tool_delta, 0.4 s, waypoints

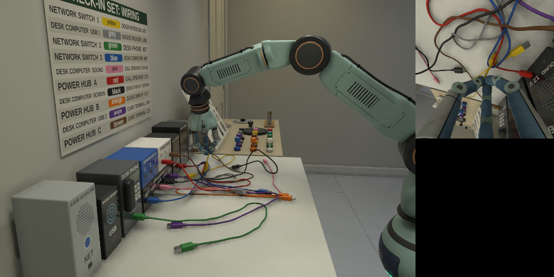R -2 292 1114, 15 95 27, -89 1 46, 0, tips 0 -7 149, 8 4 148, -2 7 146. Base. Camera 381, 0 22 98, 100 1 0

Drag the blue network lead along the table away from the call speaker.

R506501493500491500508t500518490i481490487m513488490
